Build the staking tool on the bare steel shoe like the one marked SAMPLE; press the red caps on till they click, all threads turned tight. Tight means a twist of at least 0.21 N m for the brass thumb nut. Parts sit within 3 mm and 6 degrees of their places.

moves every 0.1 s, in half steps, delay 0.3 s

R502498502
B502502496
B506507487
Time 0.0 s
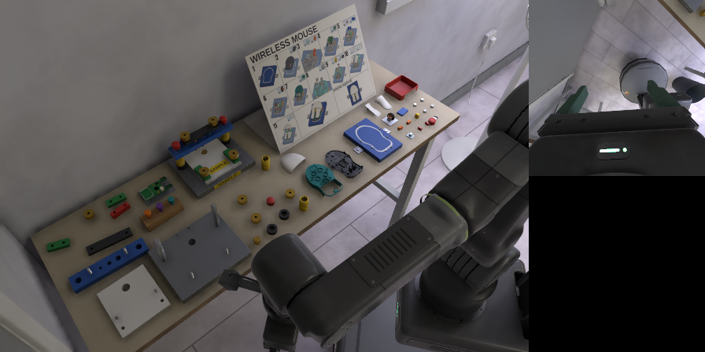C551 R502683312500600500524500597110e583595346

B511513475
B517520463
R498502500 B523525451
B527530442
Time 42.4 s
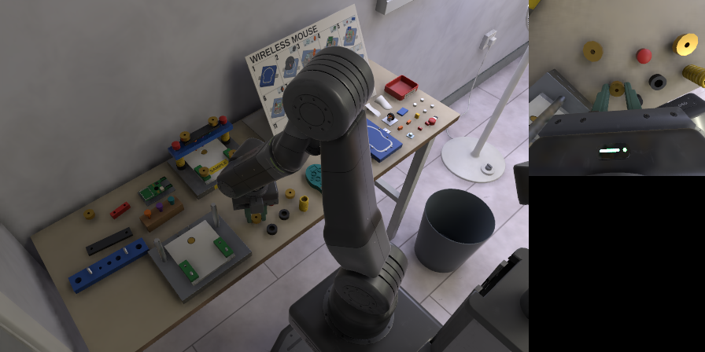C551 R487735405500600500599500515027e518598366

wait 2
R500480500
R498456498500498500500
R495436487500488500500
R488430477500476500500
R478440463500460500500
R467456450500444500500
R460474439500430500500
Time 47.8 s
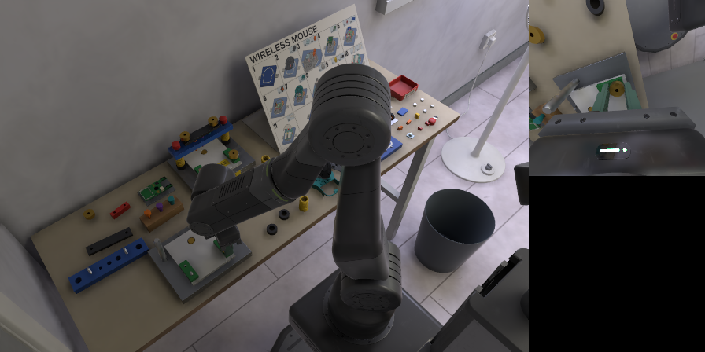C551 R470724378500600500533500406027e523595352

R500502500500492500500
R502500500500454500500
R502498500500412500500
R502498500500392500500
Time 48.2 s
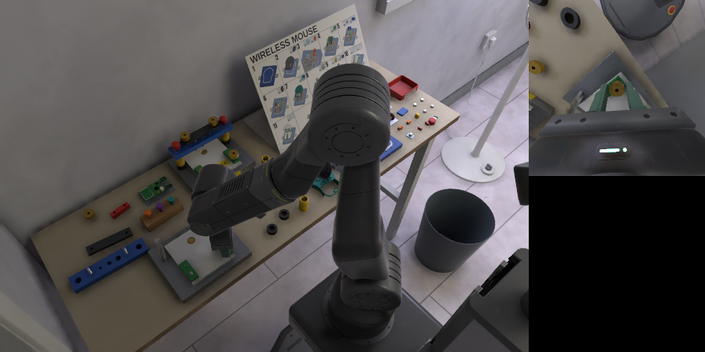C551 R470725378500600500507500400033e523595352

R500498500500388500500
R500500500500386500500
R502500500500386500500
R502500500500388500500
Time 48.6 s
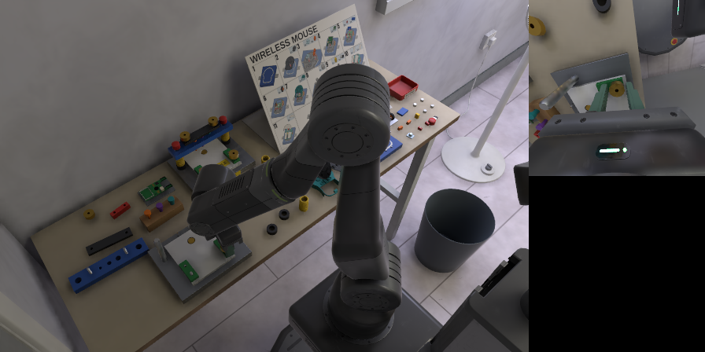C551 R470725378500600500558500419033e523595352

R502498500500388500500
R500498500500388500500
R500500500500388500500
R502500500500388500500
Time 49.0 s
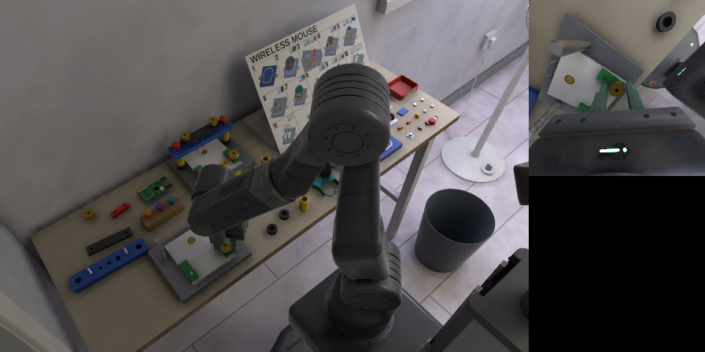C551 R470725378500600500598500480033e523595352

R502500500500386500500
R502498500500386500500
R500498500500388500500
R500500500500388500500
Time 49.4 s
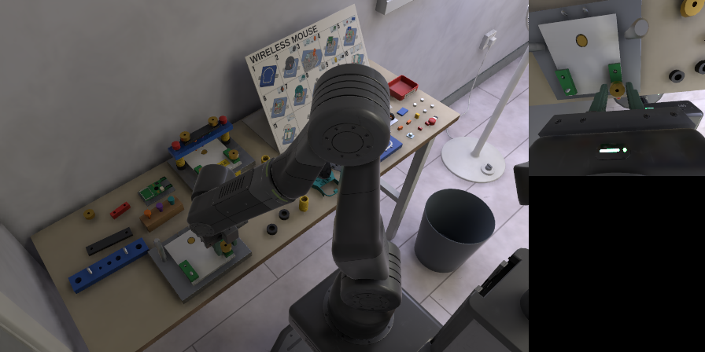C551 R470725378500600500580500560033e523595352

R502500500500388500500
R502498500500388500500
R500498500502388500500
R500500500502386500500
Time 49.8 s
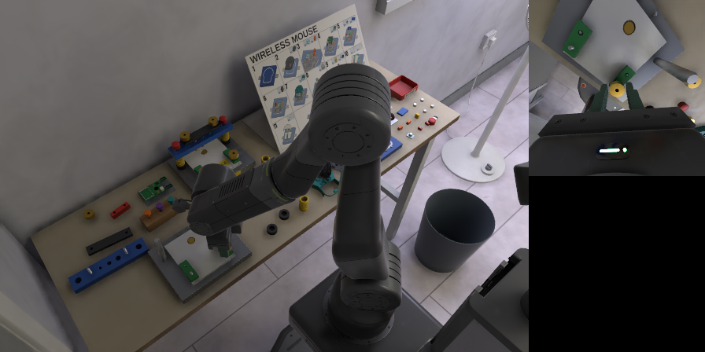C551 R470724378500600500507500600033e523595352

R502500500500386500500
R502500500500388500500
R500498500500388500500
R500498500500388500500
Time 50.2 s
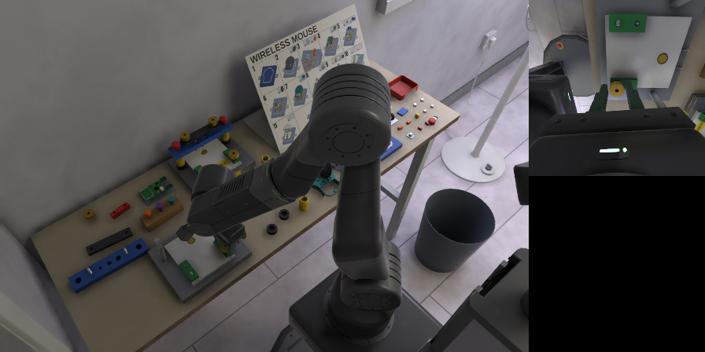C551 R469724378500600500430500571033e523595352

R502500500500396500467
R502500500500434500500
R502500500500476500500
hold
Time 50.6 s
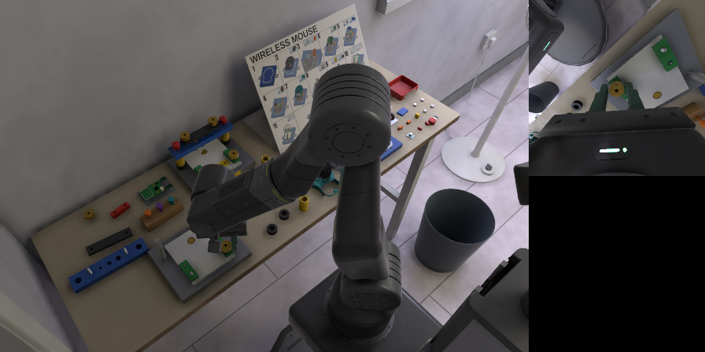C551 R470724378500600500401500484033e523595352

hold
hold
hold
hold
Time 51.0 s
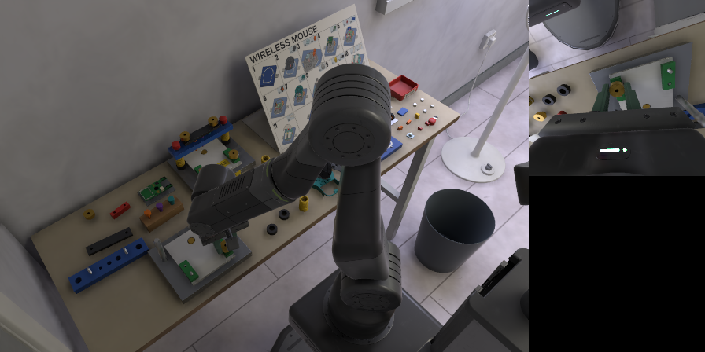C551 R470724378500600500410500456026e524595352

R500500500500548500500
R500500500500594500500
R500500500500610500500
R500500500500612500500
R500500500500614500500
R502500500500614500500
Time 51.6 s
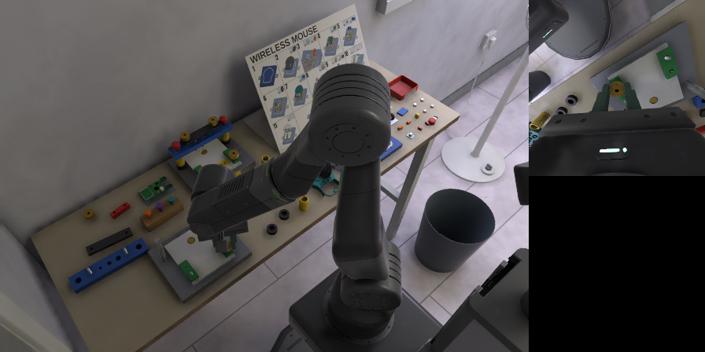C551 R470724378500600500402500479026e523595352

R502500500500612500500
R502500500500612500500
R502500500500614500500
R502500500500614500500
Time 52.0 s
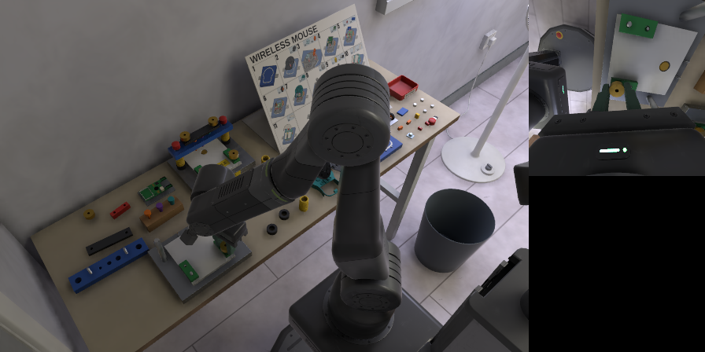C551 R470724378500600500419500559026e523595352

R502500500500612500500
R502500500500612500500
R502500498500612500500
R502500498500614500500
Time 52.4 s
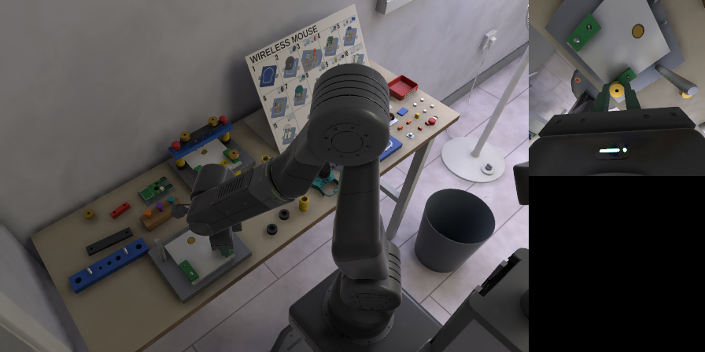C551 R469724378500600500492500600025e523595352

R502500498500614500500
R502500498500612500500
R502500498500612500500
R502500498500612500500
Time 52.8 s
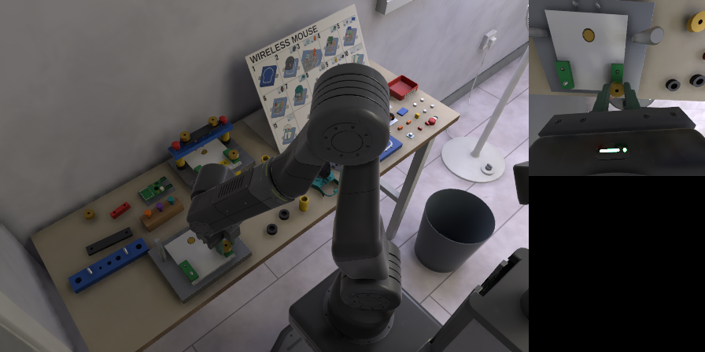C551 R470725378500600500577500564025e523595352

R500500498500612500500
R500500498500614500500
R500500498500614500500
R500500498500612500500
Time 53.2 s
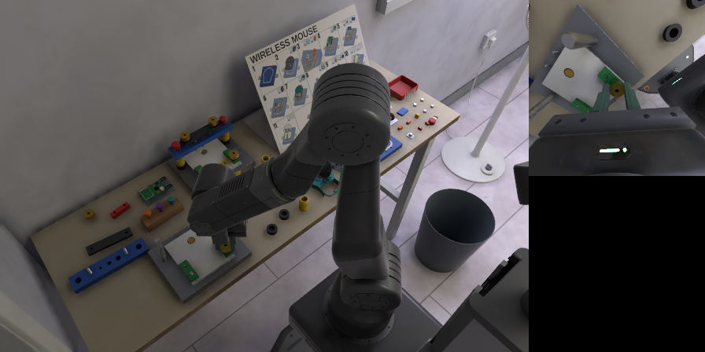C551 R470725378500600500600500496025e523595352

R500500498500612500500
R500500498500606500510
R498500498500566500508
hold
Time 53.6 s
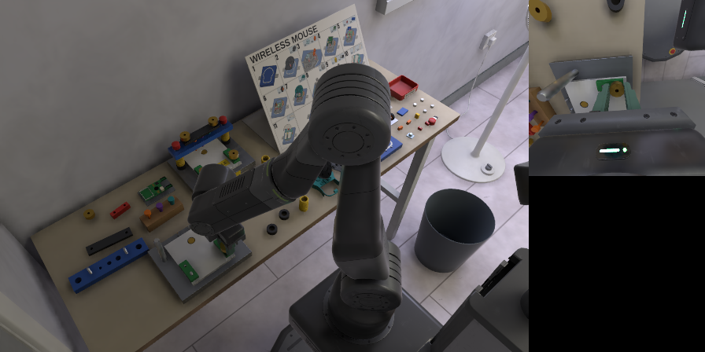C551 R470725378500600500562500422025e523595352

hold
R500500500500492500500
R502500500500454500500
R502498500500412500500
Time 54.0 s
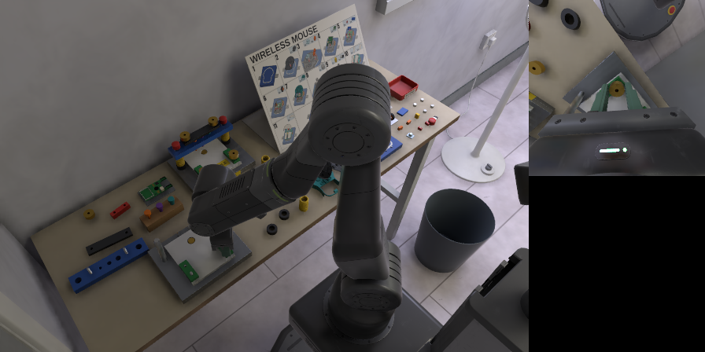C551 R470725378500600500506500400035e523595352

R502498500500392500500
R502500502500388500500
R502500502500388500500
R500498500500388500500
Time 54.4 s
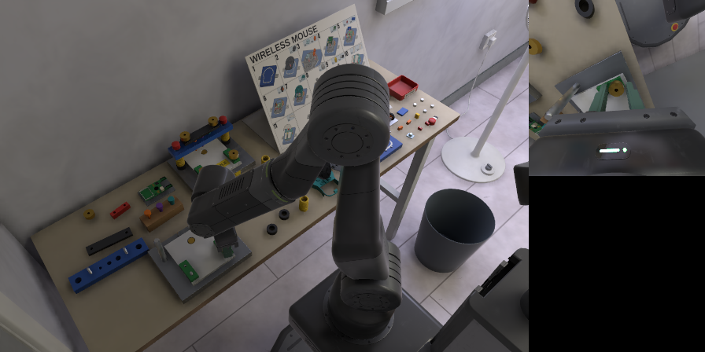C551 R470725378500600500539500408033e523595352

R500498500500388500500
R502500500500388500500
R502500500500388500500
R502500500500388498500
